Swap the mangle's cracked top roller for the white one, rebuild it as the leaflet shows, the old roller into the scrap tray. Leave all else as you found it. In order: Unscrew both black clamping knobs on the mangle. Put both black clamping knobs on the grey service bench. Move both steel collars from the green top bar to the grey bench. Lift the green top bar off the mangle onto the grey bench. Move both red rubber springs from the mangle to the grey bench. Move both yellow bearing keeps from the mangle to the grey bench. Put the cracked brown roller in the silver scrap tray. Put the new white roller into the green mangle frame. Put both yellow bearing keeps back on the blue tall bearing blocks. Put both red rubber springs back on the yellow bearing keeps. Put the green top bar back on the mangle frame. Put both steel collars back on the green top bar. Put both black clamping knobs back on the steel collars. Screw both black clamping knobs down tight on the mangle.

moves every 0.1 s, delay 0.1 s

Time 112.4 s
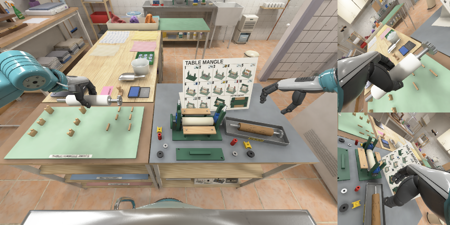C550 R602585333500600500436500577059t515510625i521583625m504584626e637536247 L429587344500600500500500400036t516479624i521428625m505428625e377554269 E500550

L555496504
L555498504
L555498504
L555498504e539506535
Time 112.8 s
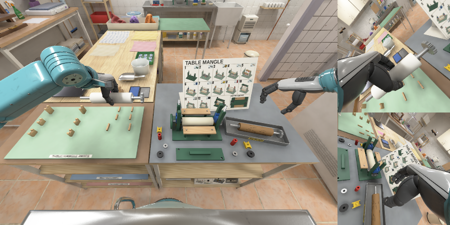C550 R602585333500600500436500577059t515510625i521583625m504584626e637536247 L452587345500600500500500400036t516479624i521428625m504428625e391559285 E500550

L555498504e541503533
L555498504e543502530
L555498504e546502527
L555497504e547500523
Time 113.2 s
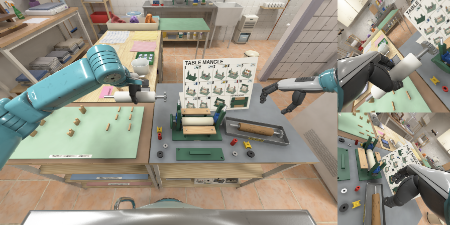C550 R602585333500600500436500577059t515510625i521583625m504584626e637536247 L476586347500600500500500400036t516479624i521428625m505428625e410561298 E500550

L553499503e547498519
L551498504e545497515
L543498503e539497511
L533498502e529494508
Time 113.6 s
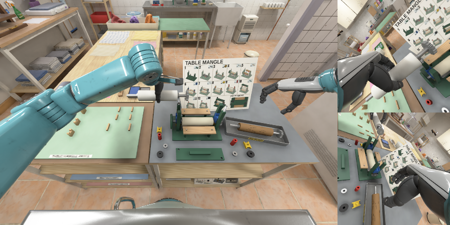C550 R602585333500600500436500577059t515510625i521583625m504584626e637536247 L497586349500600499500499400036t516479624i521428625m505428625e429560305 E500550

L522498501e517490506
L513498500e509490504
L507498500e504493502
Le501496501
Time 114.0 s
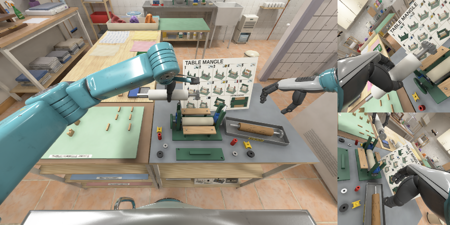C550 R602585333500600501436500577059t515510625i521583625m504584626e637536247 L504586349500600500500500400036t516479624i521428625m505428625e434556307 E500550

hold
hold
hold
hold
B500496500
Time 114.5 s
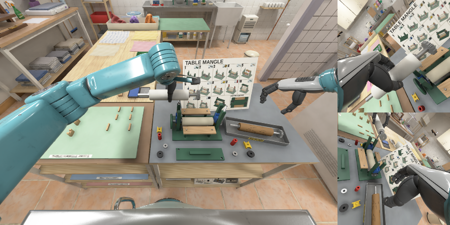C550 R602585333500600500436500577059t515510625i521583625m504584626e637536247 L504586349500600500500500400036t516479624i521428625m505428625e434556307 E500550

B500485500
B499470501
B499456501
B499448501
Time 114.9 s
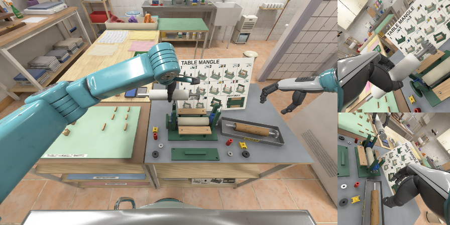C550 R602584333500600500436500577059t515510625i521583625m504584626e638536247 L504586349500600500500500400036t515479624i521428625m504428625e435556307 E500550

B499446501
B499450501
B499458501
B499471501
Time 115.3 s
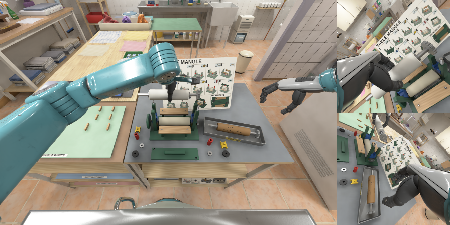C550 R602585333500600501436500577059t515510625i521583625m504584626e637536247 L504586349500600500500500400036t515479624i521428625m505428625e434556307 E500550

B499486501
hold
hold
hold
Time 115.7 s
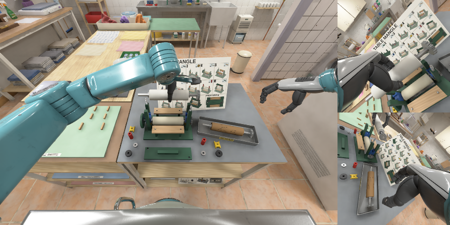C550 R602584333500600501436500577059t515510625i521583625m504584626e638536247 L504586349500600500500500400036t515479624i521428625m505428625e435556307 E500550

hold
hold
hold
hold
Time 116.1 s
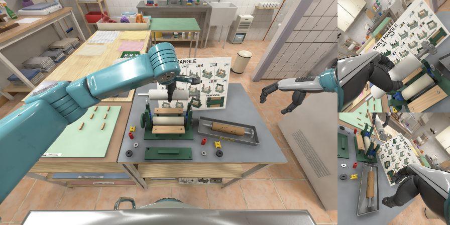C550 R602585333500600500436500577059t515510625i521583625m504584626e637536247 L504586349500600500500500400036t515479624i521428625m505428625e434556307 E500550

hold
hold
L499505499
L498512499
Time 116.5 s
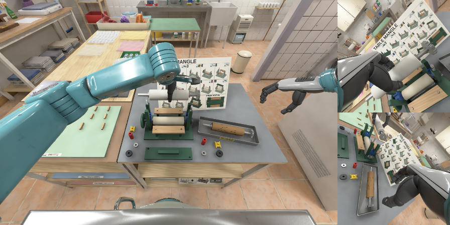C550 R602585333500600501436500577059t515510625i521583625m504584626e637536247 L504587349500600500500500400036t515479624i521428625m505428625e434557307 E500550

L499521499
L500527499
L500531500
L499530500
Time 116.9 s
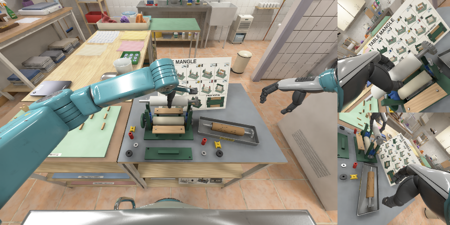C550 R602585333500600500436500577059t515510625i521583625m504584626e637536247 L503599349500600500500500400036t515479624i521428625m505428625e433563305 E500550

L499527500
L500523499
L501516499
L500509500e499502499
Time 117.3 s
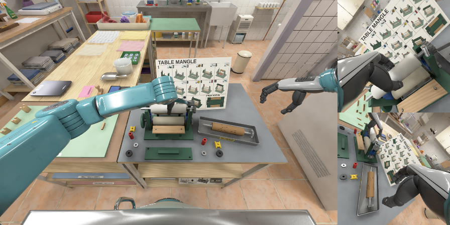C550 R602585333500600500436500577059t515510625i521583625m504584626e637536247 L503609349500600500500500400036t515479624i521428625m505428625e433568303 E500550

L500503500e499499500
Le499498501
hold
hold
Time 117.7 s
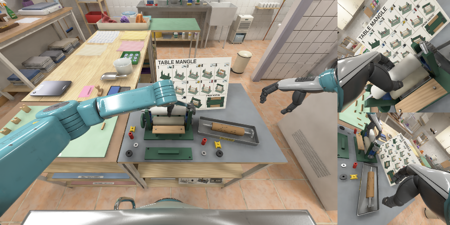C550 R602585333500600500436500577059t515510625i521583625m504584626e637536247 L503610349500600500500500400036t515479624i521428625m505428625e433568303 E500550

hold
L500499500
L501501500
L501503499500500501500
L501504499
L500504500
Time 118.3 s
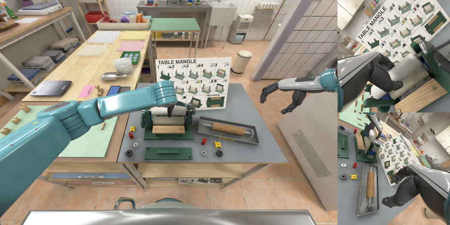C550 R602585333500600500436500577059t515510625i521583625m504584626e637536247 L503612349499600500500500400036t515479624i521428625m505428625e433568302 E500550

L500504500
L500503500
L500503500
L500503499
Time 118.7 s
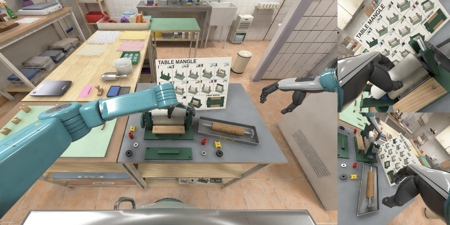C550 R602585333500600500436500577059t515510625i521583625m504584626e637536247 L503614349499600500500500400036t515479624i521428625m505428625e433569302 E500550

L500504499
L500504500
L500504500
L500503500
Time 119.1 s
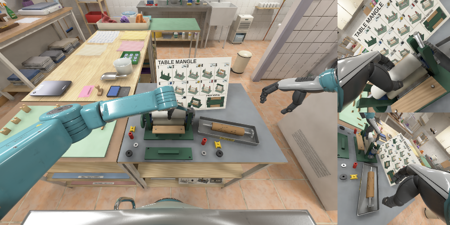C550 R602585333500600501436500577059t515510625i521583625m504584626e637536247 L503616349499600500500500400036t515479624i521428625m505428625e434571302 E500550

L500503500
L500503500
L500503500
L500503500
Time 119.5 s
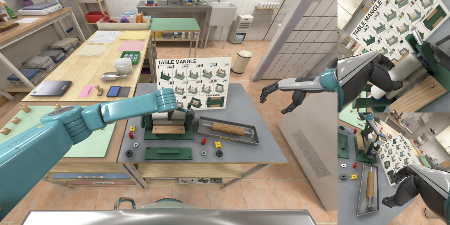C550 R602585333500600501436500577059t515510625i521583625m504584626e637536247 L503618349499600500500500400036t515479624i521428625m505427625e434571301 E500550

L500503499
L500502499
hold
L500499500
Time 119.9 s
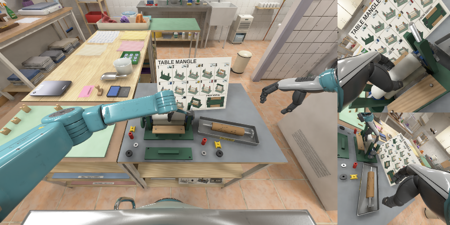C550 R602585333500600501436500577059t515510625i521583625m504584626e637536247 L503620349499600500500500400036t515479624i521428625m504428625e434572301 E500550

Lt504468489i500521494m499511497
hold
L500500500t503476493i500516496m500509498
Lt501492498i500505499m501503499
Lt500501500i499500500m501500500
Lt500501500i499498500m500498500
Lt500501500m500498500
Lt500501500i500498500m500497500
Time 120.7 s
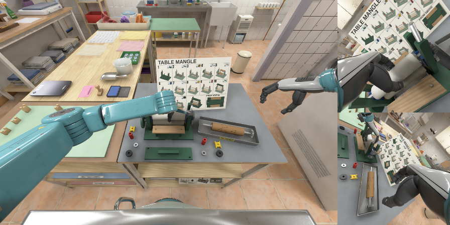C550 R602585333500600501436500577059t515510625i521583625m504584626e637536247 L503620349499600500500500400041t515482624i520426625m504426626e434572301 E500550

Lt500506500i500494500m500495500
Lt500510500i501489500m500491500
Lt500508500i501492500m500493500
Lt500504500i500496500
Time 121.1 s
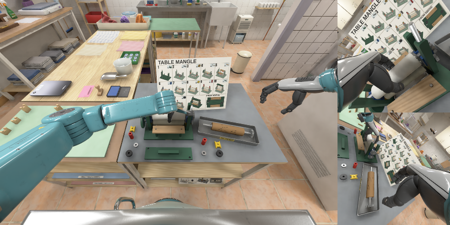C550 R602585333500600501436500577059t515510625i521583625m504584626e637536247 L503620349499600500500500400055t515488624i521418625m504419626e434572301 E500550

hold
hold
hold
R499500500500499500500 L500494500t500499500
R497500499500498500500 L500486500
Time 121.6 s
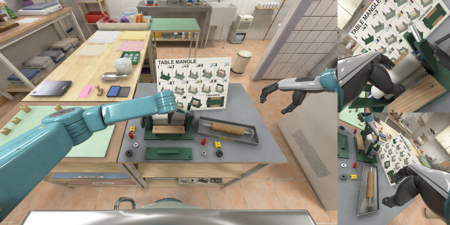C550 R602585333500600501436500576059t515510625i521583625m504584626e637536247 L504619349499600500500500400059t515490624i521416625m504417625e434572301 E500550

R495501498501496500500 L500474500
R492502497501495499500 L500464500e498482508
R490502496501493499500 L499458500e498478509
R488502496502491499500 L500457500e500478508
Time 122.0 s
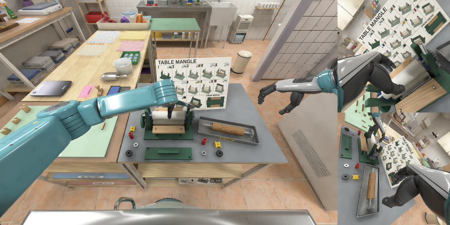C550 R599585332501600502430499572059t515510625i521583625m504584626e637536248 L503605349500600500500500400058t515490624i521416625m504417626e433565304 E500550

R485502495502489499500 L500461500
R484503495502488499500 L500465500
R484503495502488499500 L500472500
R483503495502488499500 L498478500500502500500
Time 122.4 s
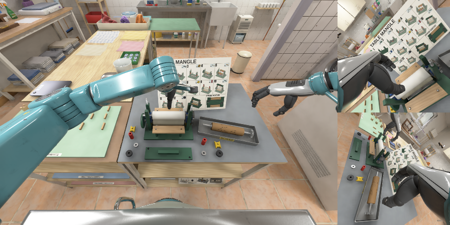C550 R592587330502600505419498559059t515510625i521583625m504584626e637537249 L503591349499600500500500400058t515490624i521416625m504417625e434559306 E500550

R483503494502488499500 L491486500501509501500
R484503494502488499500 L482495499501517502500
R483502494502488499500 L476500498502524502500
R483502495502488499500 L473502497502527502500
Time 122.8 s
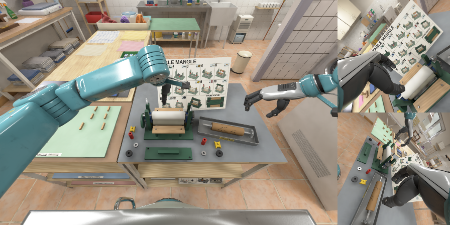C550 R585588328502600509410498543059t515510625i521583625m504584626e636537251 L497587349497600502477502403058t515490624i521416625m504417625e423557305 E500550

R484503495502488500500 L473503497502528502500e456498485
R484503494502488500500 L473503498502528502500e459496484
R484503494502488499500 L472502498502527502500
R484503495502489499500 L472503498502527502500
